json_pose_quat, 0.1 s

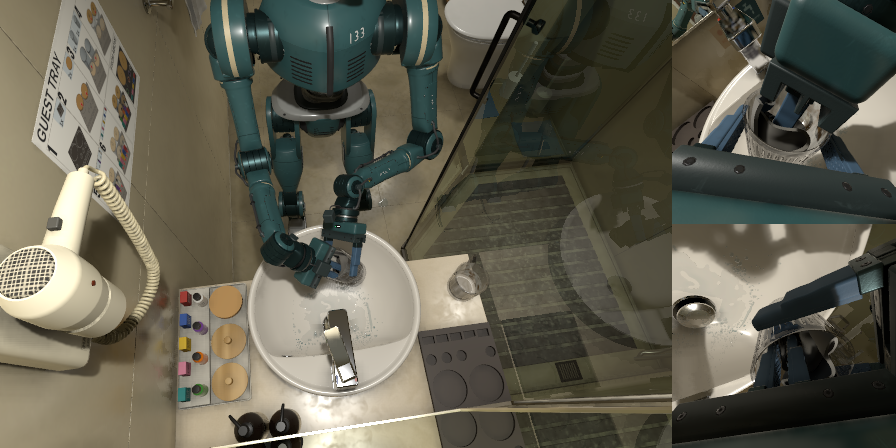R 544 -10 921, 15 72 -68, -73 54 42, 10. L 533 -16 934, 85 -20 -48, -48 -67 -57, 82. Base. Camera 854 -99 1912, -41 8 -91, 13 99 3
{"right": {"position": [0.544, -0.010, 0.921], "rotation": [0.222, -0.342, 0.849, 0.336], "gripper": 0.010}, "left": {"position": [0.533, -0.016, 0.934], "rotation": [0.120, -0.766, 0.391, -0.495], "gripper": 0.082}, "base": [0.000, 0.000, 0.000]}

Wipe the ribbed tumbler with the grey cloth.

{"right": {"position": [0.548, -0.020, 0.940], "rotation": [0.251, -0.338, 0.845, 0.330], "gripper": 0.002}, "left": {"position": [0.529, -0.017, 0.930], "rotation": [0.114, -0.771, 0.389, -0.491], "gripper": 0.073}}
